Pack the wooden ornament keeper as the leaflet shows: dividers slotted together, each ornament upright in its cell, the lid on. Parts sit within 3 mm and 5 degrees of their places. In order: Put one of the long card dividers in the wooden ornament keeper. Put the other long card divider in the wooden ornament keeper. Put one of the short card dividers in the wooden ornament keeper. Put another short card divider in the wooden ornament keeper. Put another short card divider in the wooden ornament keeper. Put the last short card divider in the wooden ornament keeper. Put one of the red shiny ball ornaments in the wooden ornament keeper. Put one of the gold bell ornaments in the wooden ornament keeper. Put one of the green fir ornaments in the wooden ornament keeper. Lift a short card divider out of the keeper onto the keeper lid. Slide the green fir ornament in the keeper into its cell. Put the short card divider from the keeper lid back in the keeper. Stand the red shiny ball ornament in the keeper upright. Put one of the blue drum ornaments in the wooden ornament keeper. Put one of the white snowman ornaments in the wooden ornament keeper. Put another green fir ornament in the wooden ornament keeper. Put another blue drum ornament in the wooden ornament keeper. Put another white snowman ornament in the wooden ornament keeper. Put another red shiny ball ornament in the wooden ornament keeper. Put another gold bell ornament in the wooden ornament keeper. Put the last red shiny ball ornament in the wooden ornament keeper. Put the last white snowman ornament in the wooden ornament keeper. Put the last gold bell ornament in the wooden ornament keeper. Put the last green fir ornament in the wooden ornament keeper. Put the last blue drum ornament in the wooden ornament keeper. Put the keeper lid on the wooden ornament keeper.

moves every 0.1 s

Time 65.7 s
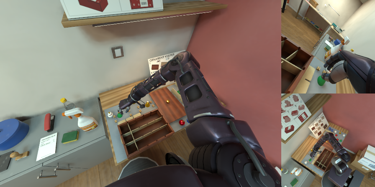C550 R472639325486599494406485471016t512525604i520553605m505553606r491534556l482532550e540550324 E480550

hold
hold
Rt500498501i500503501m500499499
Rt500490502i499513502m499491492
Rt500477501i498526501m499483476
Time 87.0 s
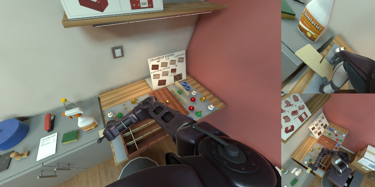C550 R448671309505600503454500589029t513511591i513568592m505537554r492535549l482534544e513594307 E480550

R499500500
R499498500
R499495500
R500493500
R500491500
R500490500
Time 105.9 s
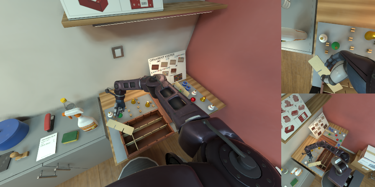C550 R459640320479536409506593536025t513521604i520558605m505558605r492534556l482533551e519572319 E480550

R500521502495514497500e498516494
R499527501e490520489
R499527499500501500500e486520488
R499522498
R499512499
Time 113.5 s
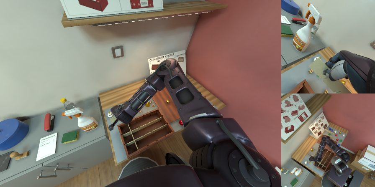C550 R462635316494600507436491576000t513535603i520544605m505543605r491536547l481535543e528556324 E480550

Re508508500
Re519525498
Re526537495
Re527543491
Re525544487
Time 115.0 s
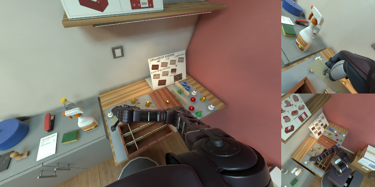C550 R464635315493600507431490572000t513535603i520544605m505543606r491536547l481535543e549606299 E480550

R526500483502477502500
R532500479501471502500
R534500478501469502500
R534500477501468503500
R533500477501468503500
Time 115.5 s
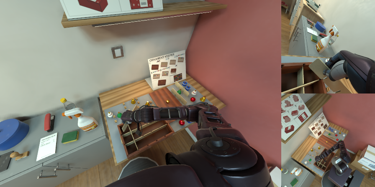C550 R480636305486599505405485529000t513535603i520544605m505543606r491536547l481535543e572595298 E480550

R534500477501468502500
R534500477500468502500
R534500478500468502500
R534500479500469502500
R532500480501470502500t504533479m498480486
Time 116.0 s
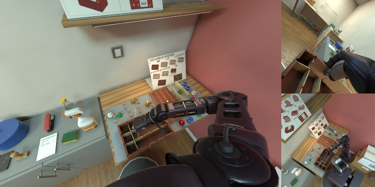C550 R497636293482598498405482475000t513535603i520544605m505543606r491536547l481535543e587575299 E480550

R528501482501472502500
R522503485500476502500
R514507490499486501500
R507510494499494500500
R502508497
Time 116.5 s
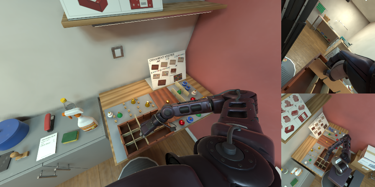C550 R505638288480598494416480450000t513535603i520544605m505543606r491536547l481535543e591571297 E480550

hold
hold
hold
Rl502497503
hold
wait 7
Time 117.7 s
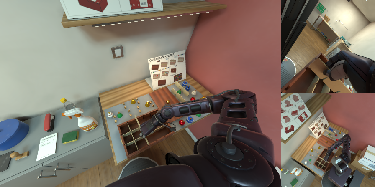C550 R506639288480598494416480450000t513535603i520544605m505543606r491536547l483532545e590571297 E480550

R499503499500501501500
R499507500500502502500
R499509500500502502500
R499509500500501502500
R499509499
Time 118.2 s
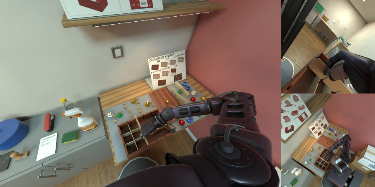C550 R505643288477597494416477452000t513535603i520544605m505543606r491536547l483532545e590573296 E480550

R499508500
R500509499
R499508499
R499508499
R499508500
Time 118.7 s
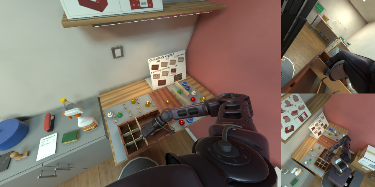C550 R505647288477597494416477452000t513535603i520544605m505543606r491536547l483532545e589575296 E480550

R499508500
R499507499
R499505499
hold
hold
hold
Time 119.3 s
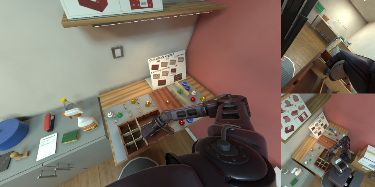C550 R505650288477597494415477452000t513535603i520544605m505543606r491536547l483532545e589577296 E480550

R499493499
R499487500
R499484500
R499483500
R499484499
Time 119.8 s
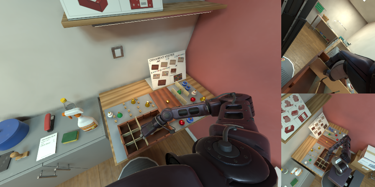C550 R505644288477597494415477452000t513535603i520544605m505543606r491536547l483532545e590574296 E480550

R499486499
R499492499
hold
hold
R499500500
hold
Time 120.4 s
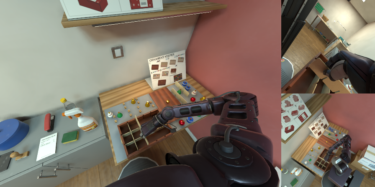C550 R505640288477597494416477452000t513535603i520544605m505543606r491536547l483532545e591572296 E480550

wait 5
R498500500
hold
hold
hold
R500503499501500500500
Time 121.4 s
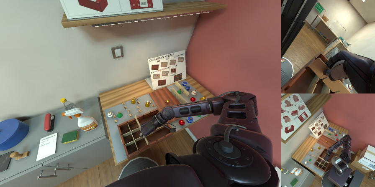C550 R505640288477597494416477452000t513535603i520544605m505543606r491536547l483532545e591572296 E480550

R500506499503500500500
R499508499
R498508499
R499509499
R499509500
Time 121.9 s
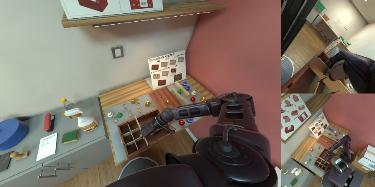C550 R505645288477597496416478451000t513535603i520544605m505543606r491536547l483532545e590574296 E480550

R499509500
R499508499
R499507499
R499507500
R499505500
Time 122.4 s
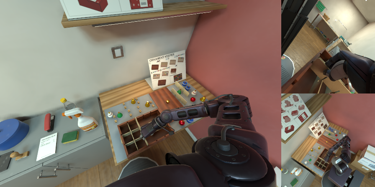C550 R505649288477597496416478451000t513535603i520544605m505543606r491536547l483532545e589576296 E480550

hold
hold
hold
R499505499
R499511499
R499516499
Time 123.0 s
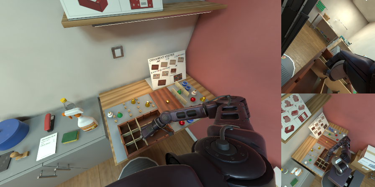C550 R505652288477597496416478451000t513535603i520544605m505543606r491536547l483532545e588578296 E480550

R499518499
R499515499e495506502
R499510499500500499500
R499506500
R499505500
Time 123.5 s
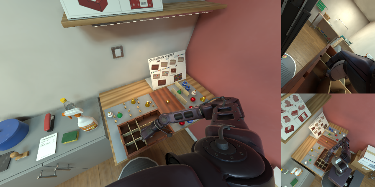C550 R505658288478597496415479451000t513535603i520544605m505543606r491536547l483532545e586581297 E480550

R499503500
hold
hold
R499500499t503526486i496485492m499484490
Rt501509496i499495498m500494497
Rt500499500i500501500m500501500
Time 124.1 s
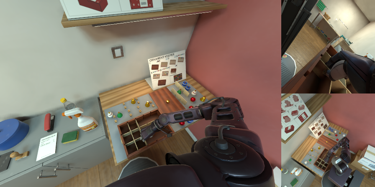C550 R505659288478597496415479451000t513534603i520545605m505543606r491536547l483532545e586581296 E480550

Rt500497500i500503500m500503500
Rt500496500i500505500m500505500
Rt499492500i500508499m500510499r500500501l500500502
Rt499494501i500506500m500508499r500498505l500500503
Ri500503500m500504500r500499504l500500502
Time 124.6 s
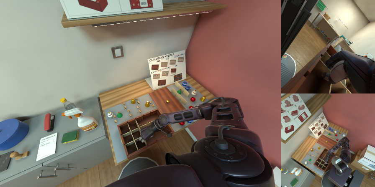C550 R505659288478597496415479451012t513527603i520552605m505552605r492536548l483532546e586582296 E480550

Rl500500501
Rr500500502l500500501
hold
Rr500500502
Rr500500502l500501501
hold
R499495499
R499486499r500500501
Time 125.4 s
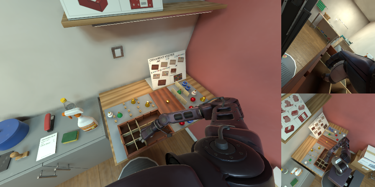C550 R505658288478597496415479451016t512525604i520553605m505554606r492534554l482533550e586581296 E480550

R499473500
R499460500r500499501
R499459499
R499467499
R499480499
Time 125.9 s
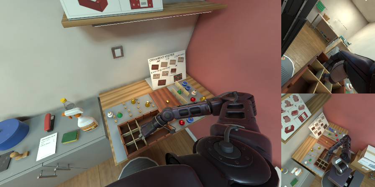C550 R505642288478597496415479451016t512525604i520553605m505554606r492533556l482533550e591572296 E480550

hold
hold
hold
hold
B500496502
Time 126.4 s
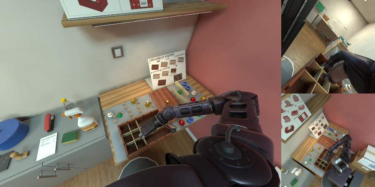C550 R506639288478597496415479451016t512525604i520553605m505554606r492533556l482533550e591571296 E480550

B499489507
B499482512
B499475516
B499467520
B498460525
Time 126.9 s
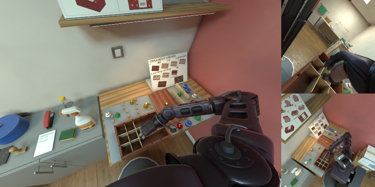C550 R506639288478597496415479451016t512525604i520553605m505554606r492533556l482533550e591571295 E480550

B498455529
B498451531
B498447533
B498443536
B498442537
